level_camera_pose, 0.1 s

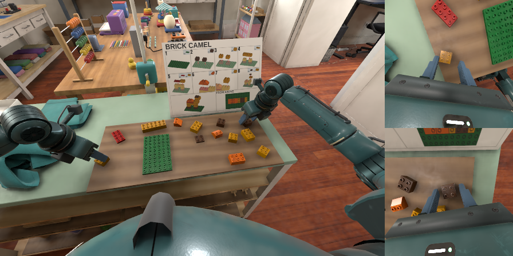R 227 451 481, -12 94 32, 93 -1 38, 49. L -301 420 286, 11 95 30, 93 0 -37, 47. Base. Camera 1206, 0 72 69, 100 0 0
R557613370488594532593499538049 L425605321511595530593500463047 B500500500

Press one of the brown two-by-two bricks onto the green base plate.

R557614370488594532593499538049
